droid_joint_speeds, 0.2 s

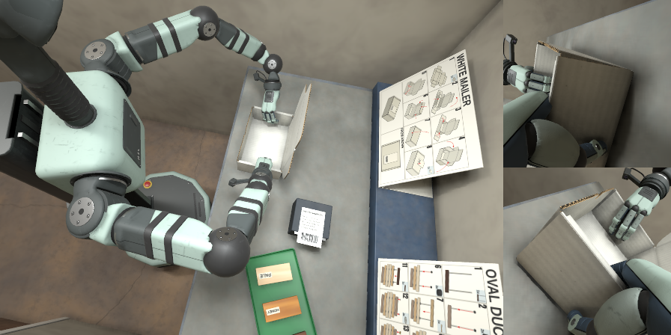R joints 109 29 42 105 9 -2 -82, 479 -49 833, 2 4 -100, 39 92 4, 24, tips 14 31 101, 18 67 105, 4 67 105, -10 70 102. L joints 100 22 12 58 -47 -51 -112, 568 167 834, 32 -27 -91, 54 84 -6, 3, tips 14 -34 103, 22 -50 105, 3 -48 105, -11 -48 102. Torso joints 705. Base. Camera 347 -388 1744, 11 37 -92, 99 -16 5

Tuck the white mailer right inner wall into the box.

[0.00, 0.00, 0.00, 0.00, 0.00, 0.00, 0.00, 0.94, -0.003, 0.012, -0.005, -0.001, -0.008, -0.003, 0.000, -0.006, 0.000, 0.000, -0.014, 0.000, 0.00, 0.00, 0.00, 0.00, 0.00, 0.00, 0.00, 1.00, 0.000, 0.000, 0.000, 0.000, -0.002, 0.001, 0.000, 0.000, 0.000, 0.000, 0.000, 0.000, 0.000, 0.000, 0.000, 0.00]
